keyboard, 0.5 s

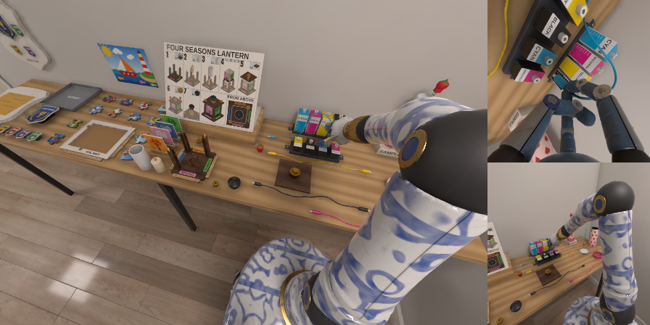R 345 491 531, 7 69 72, 4 -72 69, 14, tips 0 29 102, 8 0 143, -8 1 143. Base. Camera 629, 0 79 61, 100 0 0

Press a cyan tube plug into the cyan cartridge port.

> f6 w5 j1 x14
